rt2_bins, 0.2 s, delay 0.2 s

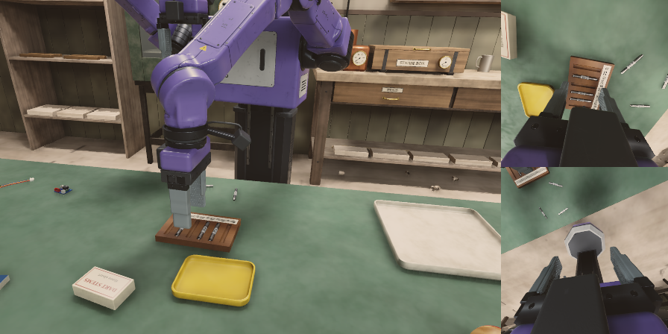R 355 -48 1036, 0 0 -100, 0 -100 0, 94. L 605 96 810, 0 0 -100, -99 -15 0, 59. Camera 1007 351 1096, -86 -31 -40, -35 94 3

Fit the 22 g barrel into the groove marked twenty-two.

0 128 128 128 128 128 128 0 128 127 124 128 128 128 95
